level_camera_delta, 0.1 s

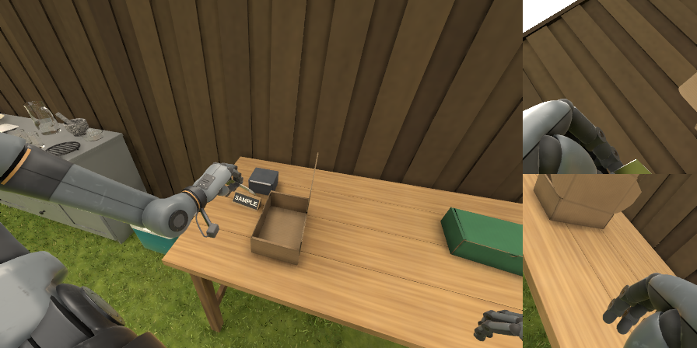R 464 513 110, -2 100 4, -26 -4 96, 63, tips 17 7 124, 27 86 125, 6 86 125, -16 86 121. L -72 377 473, 38 65 65, -33 76 -56, 0, tips 17 -41 122, 24 -52 124, 6 -54 123, -13 -49 119. Base. Head 30 36. Camera 663, 0 59 81, 100 0 0

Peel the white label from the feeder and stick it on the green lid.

R499498496501500500500t500500500i500500500m500500500r500500500 L498496496501500500500t502488495i499509496m500505498r500500500 B463501475
